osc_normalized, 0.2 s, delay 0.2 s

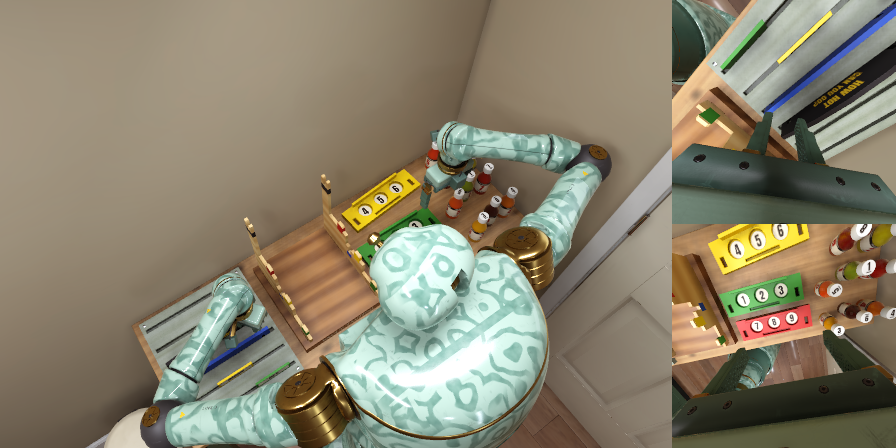R 348 -330 1031, 0 1 -100, -1 -100 -1, 104. L 382 243 882, 0 -1 -100, 80 60 -1, 32. Base. Camera -114 298 2168, 41 -27 -87, -56 -83 -1

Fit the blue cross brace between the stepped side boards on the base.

[0.000, 0.000, 0.000, 0.000, 0.000, 0.000, -0.89, -0.009, 0.120, -0.054, -0.002, 0.002, -0.222, 0.37, 0.000, 0.000, 0.000]
